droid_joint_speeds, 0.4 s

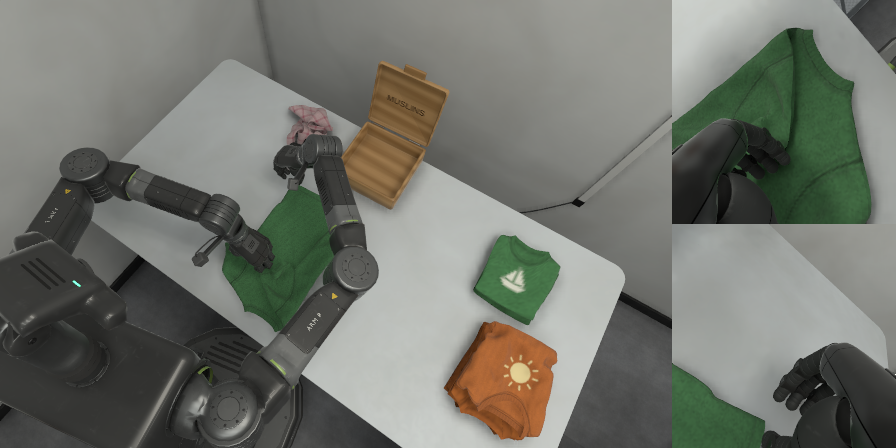R joints 86 19 -75 57 101 -66 -49, 628 -47 77, 0 0 -100, 19 98 0, 28, tips 15 25 124, 21 68 125, 4 68 125, -12 69 122, -28 71 109. L joints 90 17 -93 106 82 -71 -8, 379 -23 41, 5 37 -93, 11 92 37, 60, tips 15 -9 125, 21 -84 126, 4 -84 125, -13 -85 122, -28 -87 109. Torso joints 186. Base. Camera 132 -381 1072, 38 15 -91, 36 -93 -1

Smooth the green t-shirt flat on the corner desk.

[0.00, 0.00, 0.00, 0.00, 0.00, 0.00, 0.00, 0.71, 0.000, 0.000, 0.000, 0.000, 0.000, 0.000, 0.000, 0.000, 0.000, 0.000, 0.000, 0.000, 0.000, 0.000, 0.000, 0.12, 0.19, 0.12, 0.16, 0.16, -0.11, -0.05, 0.37, 0.000, 0.000, 0.000, 0.000, 0.000, 0.000, 0.000, 0.000, 0.000, 0.000, 0.000, 0.000, 0.000, 0.000, 0.000, 0.000, 0.000, 0.000, 0.000]
